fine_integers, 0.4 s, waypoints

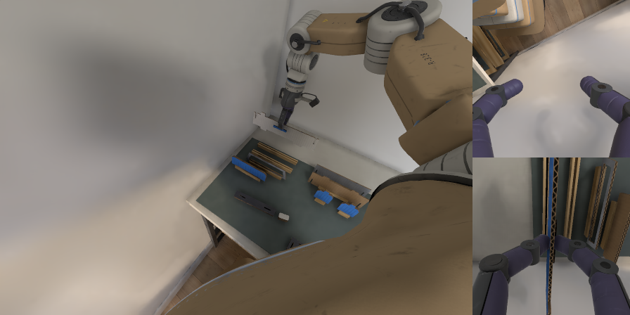R 440 -467 177, -2 7 -100, -40 91 7, 0, tips 0 -8 146, 0 8 147. L 180 297 503, 0 1 -100, 4 100 1, 60, tips 0 39 146, 0 -38 146. Base. Head -31 52. Camera 80 -40 651, 53 -32 -78, -52 -85 0
44027,-46745,17731,6408,-30661,-1136,0,0,-819,14603,0,771,14701,17958,29680,50330,668,31391,116,5972,0,3856,14583,0,-3776,14639,0,0,0,-5491,8996

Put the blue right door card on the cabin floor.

44059,-46781,17996,6412,-30622,-1164,0,0,-106,14309,0,-243,14192,17961,29668,50332,670,31395,116,6024,0,3875,14585,0,-3809,14642,21,8,2,-5486,8995
